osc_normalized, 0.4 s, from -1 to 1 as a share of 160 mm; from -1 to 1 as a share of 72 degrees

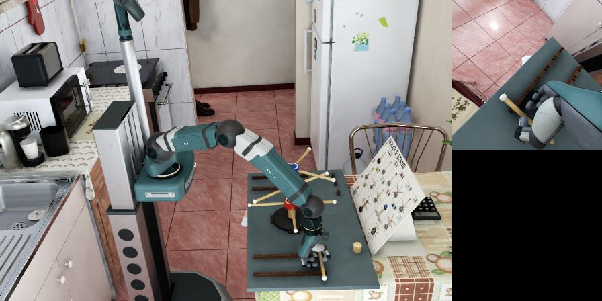R 646 -278 47, 60 4 -80, -80 -5 -60, 8, tips 18 30 107, 18 64 108, 6 43 74. Base. Camera 531 -1474 1192, -13 86 -50, 99 11 -8

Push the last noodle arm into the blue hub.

[0.013, 0.001, -0.051, 0.004, 0.000, -0.002, 0.82, 0.000, 0.000, 0.000, 0.000, 0.000, 0.000, 0.000, 0.000, 0.000, 0.000, 0.000, 0.000]
